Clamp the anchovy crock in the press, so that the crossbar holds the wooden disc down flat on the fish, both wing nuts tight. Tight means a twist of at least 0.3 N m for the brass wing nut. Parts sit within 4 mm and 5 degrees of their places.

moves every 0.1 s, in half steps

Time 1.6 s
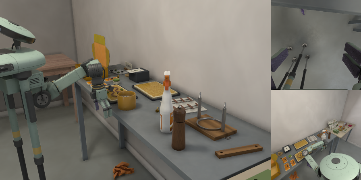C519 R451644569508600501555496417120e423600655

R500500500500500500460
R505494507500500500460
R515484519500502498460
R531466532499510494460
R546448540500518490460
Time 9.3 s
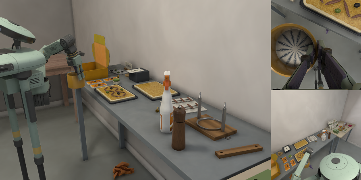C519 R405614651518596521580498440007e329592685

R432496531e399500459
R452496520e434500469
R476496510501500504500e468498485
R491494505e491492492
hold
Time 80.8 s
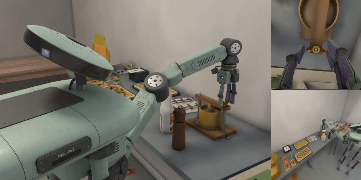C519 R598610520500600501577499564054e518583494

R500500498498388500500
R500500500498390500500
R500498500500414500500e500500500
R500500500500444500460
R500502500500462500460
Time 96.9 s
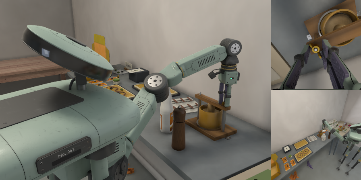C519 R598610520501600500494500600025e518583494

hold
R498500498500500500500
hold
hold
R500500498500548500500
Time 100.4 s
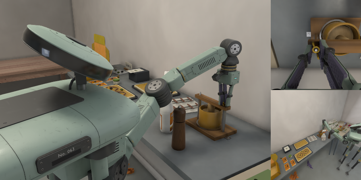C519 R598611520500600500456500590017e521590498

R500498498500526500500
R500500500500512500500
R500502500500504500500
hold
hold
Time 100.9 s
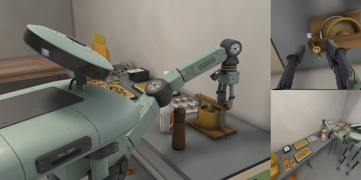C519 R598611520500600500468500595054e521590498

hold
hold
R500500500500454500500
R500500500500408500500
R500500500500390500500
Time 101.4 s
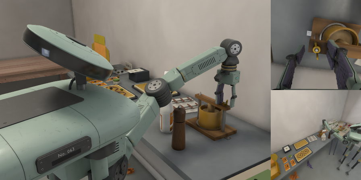C519 R598611520500600500432500574054e520590498

R500500500500386500500
R500500502500384500500
R500498502500386500500
R500498500500388500500
R500500500500386500500
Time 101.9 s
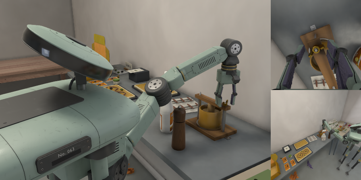C519 R598611520500600500402500479054e520589497

R500500502500388498500
R500500502500388498500
R500500500498388500500
R500500500498388500500e497488493
R500500500500388500500
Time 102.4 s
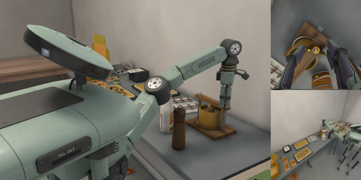C519 R598611520500600500467500406054e519587496

R498500500500386500500
R500500500500388500500
R500500502500386500500
R500498500500386500500
R498500500500384500500
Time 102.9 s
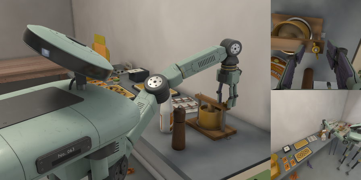C519 R598611520500600500564500423054e519585495

R498500498500386500500
R500500500500388500500
R500500500500386498500
R500500498500386498500
R498500500498386500500e500502502
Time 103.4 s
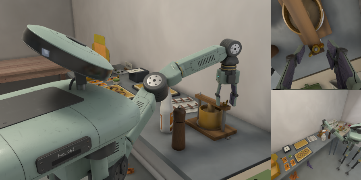C519 R598611520501600501599499516054e518583494

R500500500498388500500
R502502500498388500500
R500500498500388500500e502502500
R500500498500386500500
R500500500500390500500
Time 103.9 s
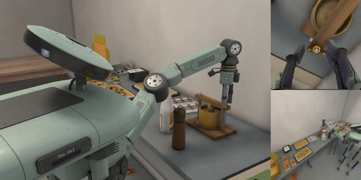C519 R598611520500600500539499592054e518583494

R500500500500416500500e502500500
R500500500500442500460
R500500500498462500460
R500500500500472500460
R500500500500484500461
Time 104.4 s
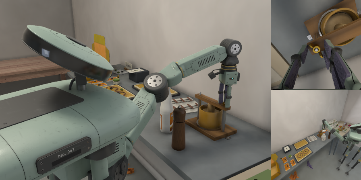C519 R598611520500600501495500600034e518583494

hold
hold
hold
R498498498500546500500
R498498498500592500500
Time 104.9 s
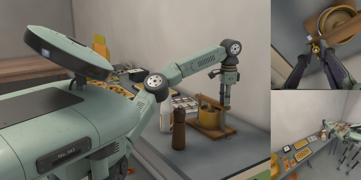C519 R598611520501600500514500599017e518583494

R498498498500616500500
R498498498500616500500
R498498498500614500500
R498498500500616500500
R500498500502618500500
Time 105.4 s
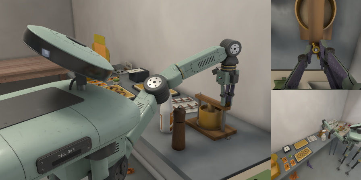C519 R598611520500600500592500539016e518586496

R500498500502614500500
R500498500500616500500
R500498500500616500500
R500500500500490500500
hold
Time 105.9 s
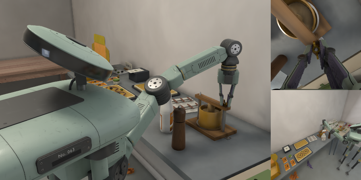C519 R598611520500600500599500487018e520587496

hold
hold
hold
R500498502500526500500
R502498502500548500500
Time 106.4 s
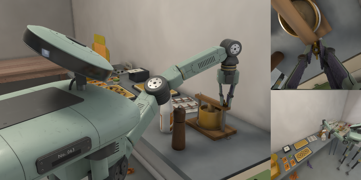C519 R598611520500600500598500481017e519587496

R502498502500550500500
R502498500500540498500
R500498500500524498500
hold
hold
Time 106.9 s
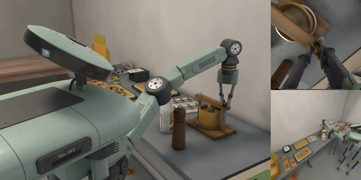C519 R598611521500600500592500461017e520587496

R500496500500504498519
hold
hold
R500496500
R500482500503502496500
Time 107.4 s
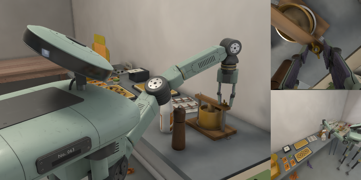C519 R598610521501600500591500460036e520587496

R500464500508502491500
R493450505513506486500
R486442514517510485500
R469438529521520485500e448482520
R457438541526530488497e440494531
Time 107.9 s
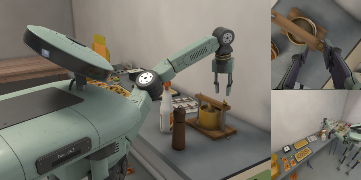C519 R594596524513598514586495449036e511581497

R446442554531534485500e420496541
R446444556535530484500e405492537
R445444562537530482500e402504538
R449446562537528482500e413516536
R452452567539526484500e423528536
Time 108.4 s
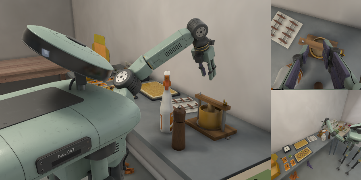C519 R580581540535586538568504427033e489582507

R457456566537522486500e436532532
R468466556526516490500e460522522
R483478542513508496500
R494490521506502499500
R499496508
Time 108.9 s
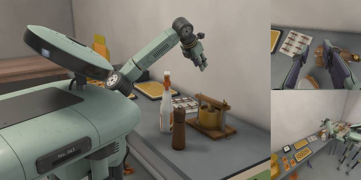C519 R574575551544576548561513422033e479586511

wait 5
R500502498
hold
hold
hold
hold
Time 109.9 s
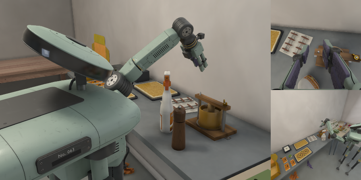C519 R574575551544576548562513422033e479586512

B501502500
B502505500
B504509500
B505511500
B507514500
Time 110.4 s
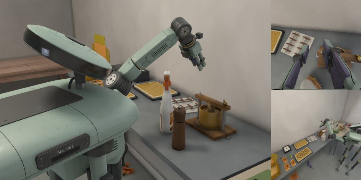C519 R573575555544576548562513422033e478586515

B508516500
B509519500
B510521500
B511524500
B512526500
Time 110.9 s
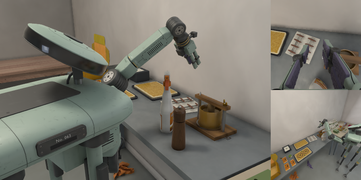C519 R569575566544576548562513422033e474586525

B513529500
B514531500
R500500502 B515533500
B516535500
B517537500
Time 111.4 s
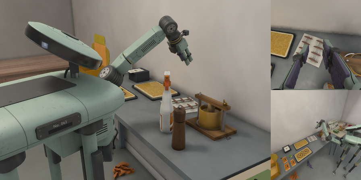C519 R562575584544576548562513422033e467586543

B518538500
B519540500
B520541500
B520542500
B520543500
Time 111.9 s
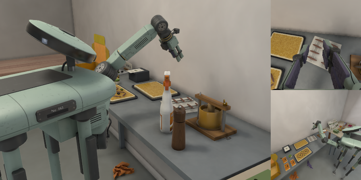C519 R554575606544576548562513422033e459586565

B521545500
B521546500
B522547501
B521546501
B522547500
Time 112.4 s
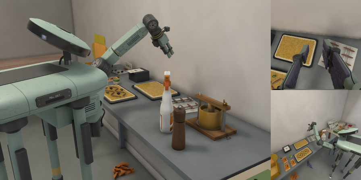C519 R544575631543576548562513423033e450586590

B522548499
B523548500
B522547500
B521546500
B521546500
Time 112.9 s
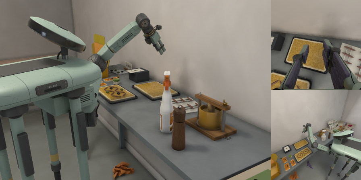C519 R535575657544576548562513422033e440586615

B521545501
B521545500
B521544500
B520543500
B519541500
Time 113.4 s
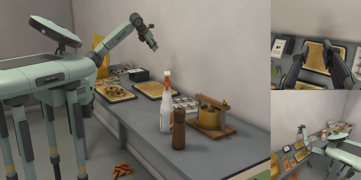C519 R526575682543576548562513423033e431586640

B519540500
B518539500
B517537500
B516535500
B516533500
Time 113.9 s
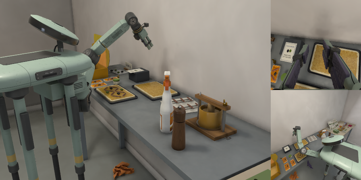C519 R518575701544576548562513423033e424586661

B515531500
B513528500
B512526500
B511524500
B510522500
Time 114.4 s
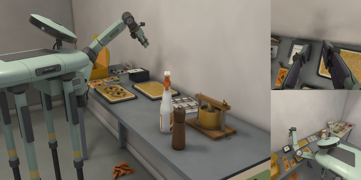C519 R513575716544576548562513423033e418586676

B509520500
B508516500
B506513500
B505511500
B504509500
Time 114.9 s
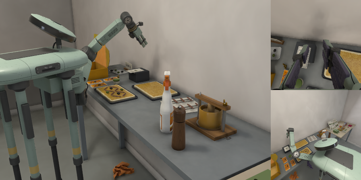C519 R510575724544576548562513422033e415586684

B503506500
hold
hold
hold
hold
hold
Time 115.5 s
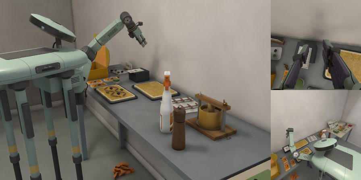C519 R510575725544576548562513423033e414586686

R488504488490492498500
R472510475480484499500
R453520480465472502500
R440536494456464507500
R436552522455460513500
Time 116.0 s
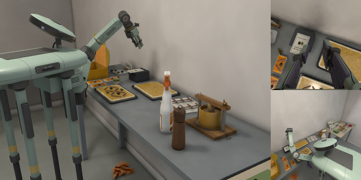C519 R501579722535586537575498434033e413586686

R436564546461464518500
R437570562466468521500
R442572567472472522500
R448572568478478521500
R450574569483480519500e517510505
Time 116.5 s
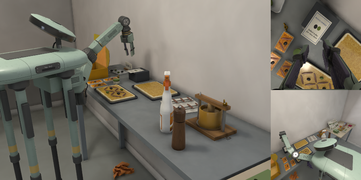C519 R485597737511598517591497458033e416590688

R450576569485482520500e516510501
R452576567489484518500e520514503
R453578565493488515500
R453580565496490512500
R453580561499492508500
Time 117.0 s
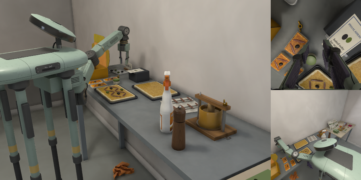C519 R472617754495600507595506471033e420595690

R453584561503494505500
R456582556503496505500
R457578552499496504500
R467564539495498503500
R475544526493500503500
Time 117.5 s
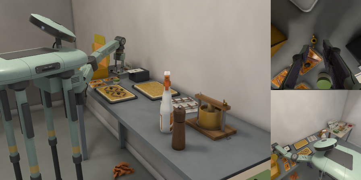C519 R461638768491599505596510475033e418605694

R490520512
R497504504498500502500
R500500500
hold
R498502500
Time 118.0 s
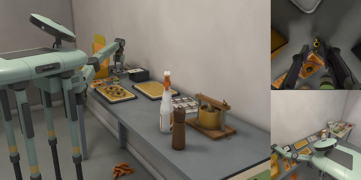C519 R459641770490599502596510474033e421607694

R500516500502498500500
R500532498502496500500
R500540498
R500534500500498500467
R500522500
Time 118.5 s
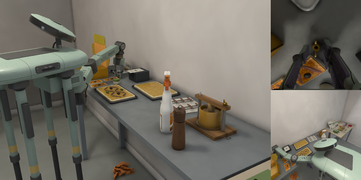C519 R459648770489599503596511476033e416610696

hold
hold
hold
hold
hold
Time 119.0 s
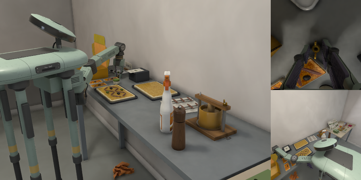C519 R459649770489599503597511476025e415611696

hold
hold
hold
R500482500502500498500
R502458500507502497500
